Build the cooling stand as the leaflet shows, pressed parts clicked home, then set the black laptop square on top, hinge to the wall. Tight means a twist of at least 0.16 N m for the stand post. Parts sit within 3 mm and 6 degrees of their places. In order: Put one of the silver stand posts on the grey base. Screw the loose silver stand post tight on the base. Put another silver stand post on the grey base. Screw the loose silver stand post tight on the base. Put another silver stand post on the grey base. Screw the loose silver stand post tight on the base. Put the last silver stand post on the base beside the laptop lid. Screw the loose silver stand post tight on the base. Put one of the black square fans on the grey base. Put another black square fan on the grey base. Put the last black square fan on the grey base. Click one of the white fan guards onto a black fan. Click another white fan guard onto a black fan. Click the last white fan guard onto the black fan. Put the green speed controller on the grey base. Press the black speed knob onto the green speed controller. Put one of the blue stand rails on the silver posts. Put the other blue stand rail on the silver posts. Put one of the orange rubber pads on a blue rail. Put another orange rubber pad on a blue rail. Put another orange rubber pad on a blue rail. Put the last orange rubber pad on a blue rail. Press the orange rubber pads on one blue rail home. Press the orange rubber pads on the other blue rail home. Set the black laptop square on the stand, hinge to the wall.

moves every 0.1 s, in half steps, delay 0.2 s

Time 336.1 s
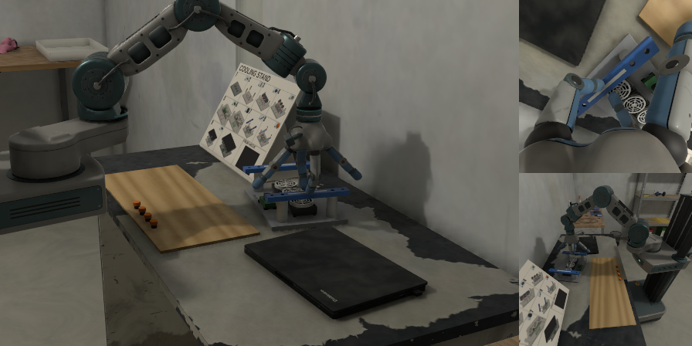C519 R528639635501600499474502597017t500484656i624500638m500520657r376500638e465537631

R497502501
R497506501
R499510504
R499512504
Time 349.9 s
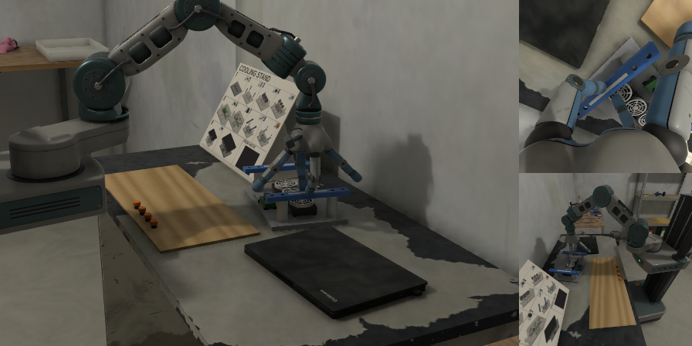C519 R528640633502600498474503597025t500489654i624500638m500534661r376500638e466537631

R499504502m500487497
R499506502m500491497
Rm500494498
R501506503m500492497
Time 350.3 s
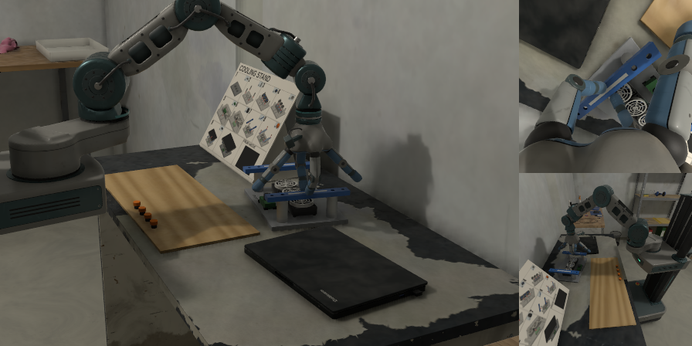C519 R528640633502600497474503597016t500489654i624500638m500524659r376500638e466537631

R501506504m500488495
R498504508m500486494
Rm500484493
R499504504m500485493
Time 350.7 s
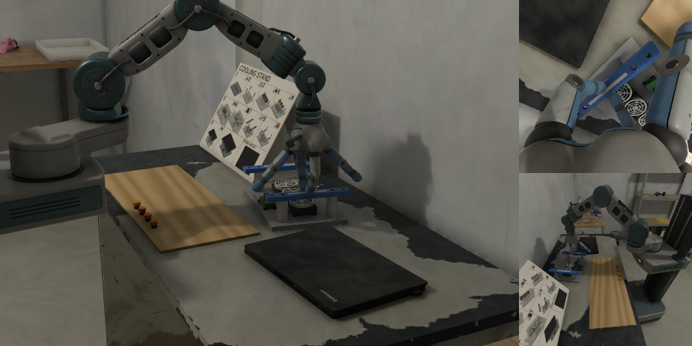C519 R528640634502600497474503597013t500488654i624500638m500520657r376500638e466537631

R499502504m500491496
R497502503m500509504
Rm500516506
R499500504m500519507
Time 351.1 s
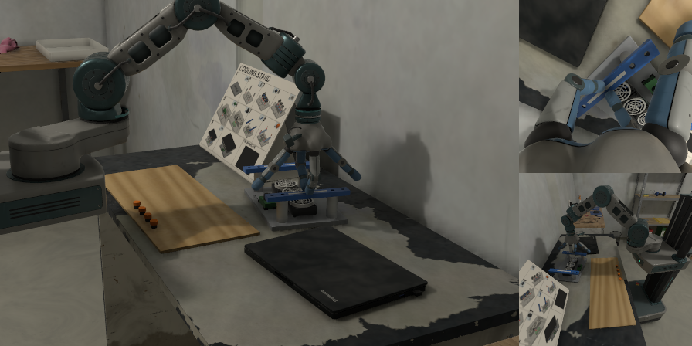C519 R528640634502600497474503597008t500486655i624500638m500513655r376500638e465536632

R500502506m500519506
R499502508m500503501
R501500511m500493498
R501500504m500489497
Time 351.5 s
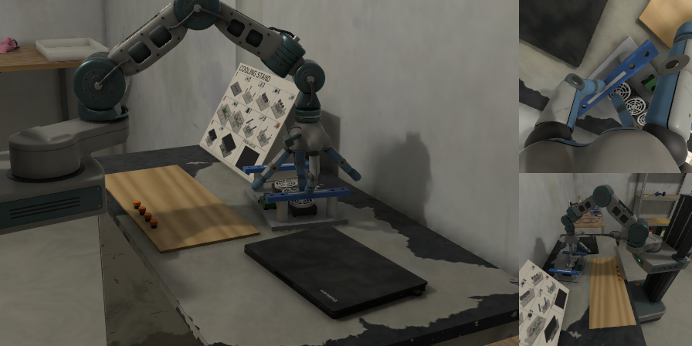C519 R527640634502600497474503597026t500486655i624500638m500531661r376500638e465536632

R501504503m500492497
Rm500495498
R501506503
R501506504
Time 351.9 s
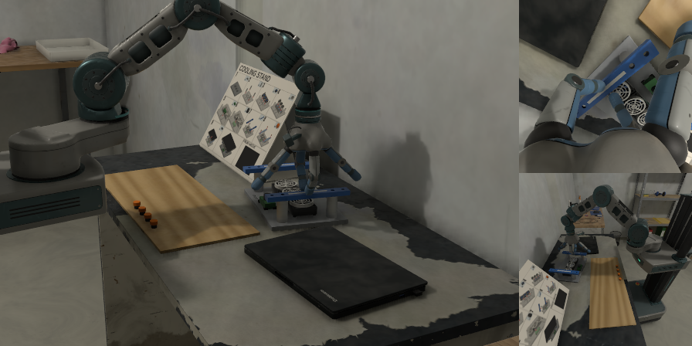C519 R527640634502600497474503597016t500486655i624500638m500521658r376500638e466536632

R501506504
R501508504
Rm500498499
R499508504
Rm500497499
R499506502
hold
R500504506
R501502509m500496498
R503502511
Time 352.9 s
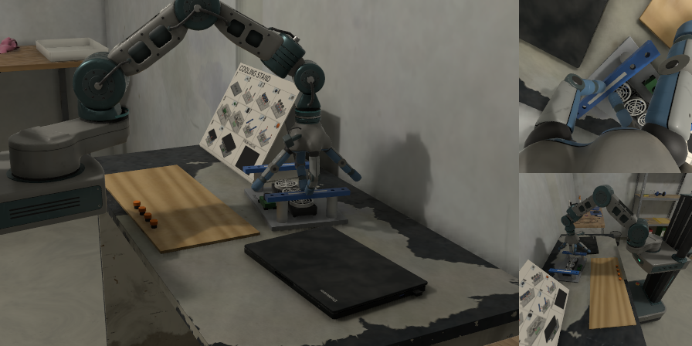C519 R527640634502600497474503597014t500487655i624500638m500520658r376500638e466536631

R505502510m500501500
R503502505m500503501
R500504500m500503501
Rm500501501
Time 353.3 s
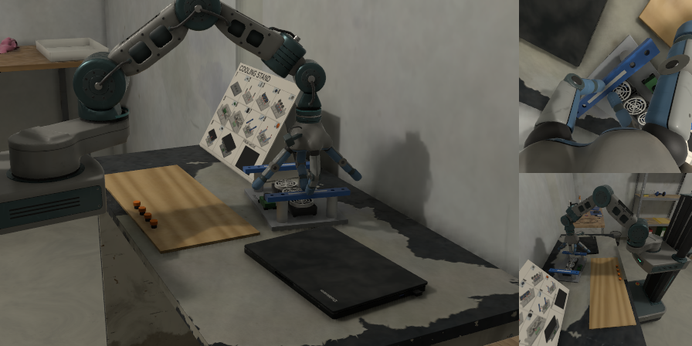C519 R528640635502600497474503597014t500486655i624500638m500519657r376500638e466537632

R499506502
hold
R499506504
R499508502
Rm500499499
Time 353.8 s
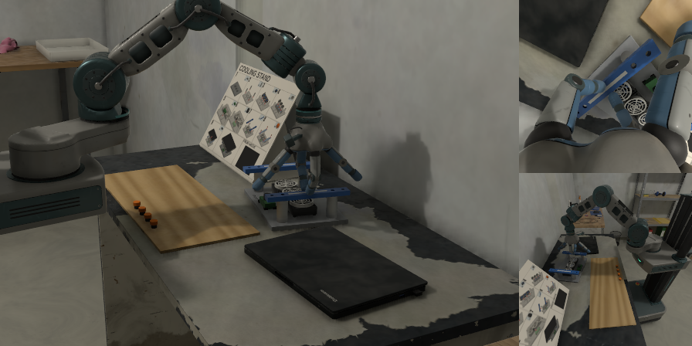C519 R528640634502600497474503597014t500487654i624500638m500521658r376500638e466537631

R501506504
R502504507m500498499
R503504509
R506502508
R503502505m500500501
R500504500m500501500
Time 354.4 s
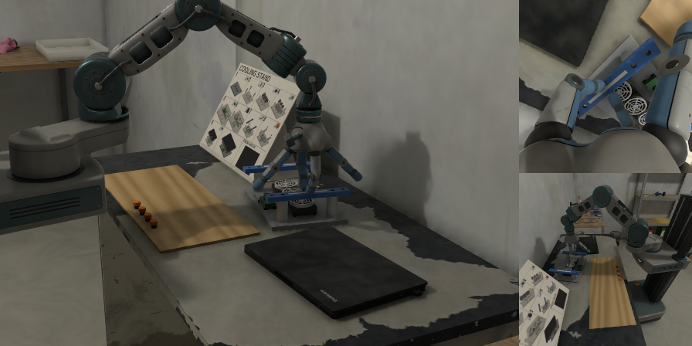C519 R528640635502600497474503597014t500486655i624500638m500519657r376500638e466537632

R498506499
hold
R497506501
R499508502m500500501
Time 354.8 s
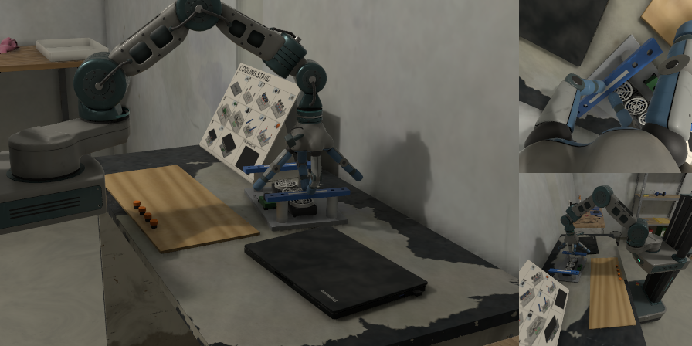C519 R529640634502600497474503597014t500487654i624500638m500521657r376500638e466537631

R499506502m500499501
R501504504
R503504505m500498501
R503502503
R502502501
R500502500
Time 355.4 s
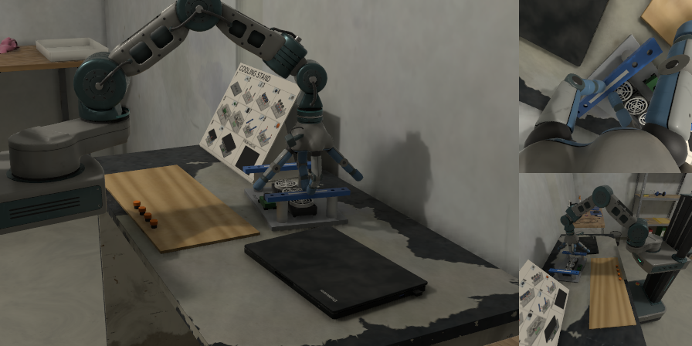C519 R529640634502600497474503597014t500487655i624500638m500519659r376500638e467537631

Rm500501498
Rm500504498
Rm500507499
R499502502m500504499
R500496500t500485503m500504500
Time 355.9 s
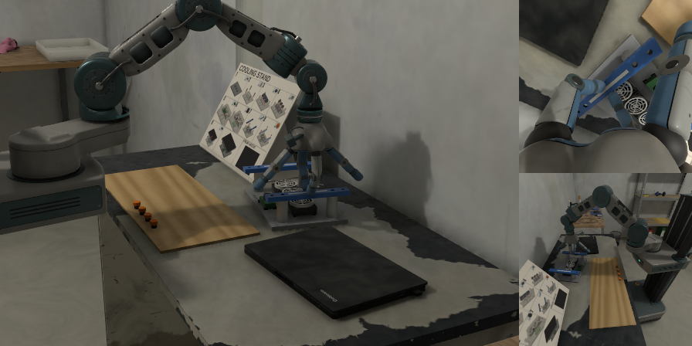C519 R529640634502600497474503596015t500487655i624500638m500522657r376500638e466537631

R500482500t500477503m500506500
R500464500t500480503
R500454500t500493500
R500454500t500501500
